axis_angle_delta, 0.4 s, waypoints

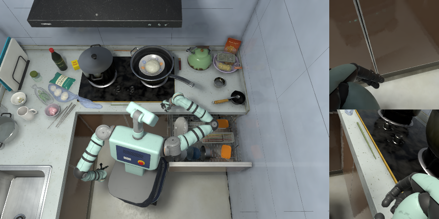R 413 -94 894, -42 5 -91, 56 80 -21, 5, tips 15 27 90, 15 53 92, 6 36 63. L -60 329 430, 61 -11 -78, 41 -80 43, 81, tips 13 10 103, 18 -89 104, 3 -89 105. Base. Camera -257 -277 2390, 41 11 -91, 27 -96 0

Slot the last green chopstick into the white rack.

right position: -0.9 13.4 5.1; rotation: 0.57 0.01 -0.82 13.5; gripper: 0.4; thumb: 0.0 0.0 0.0; index: 0.0 0.0 0.0; middle: 0.0 0.0 -0.1
base: 0.0 0.0 0.0
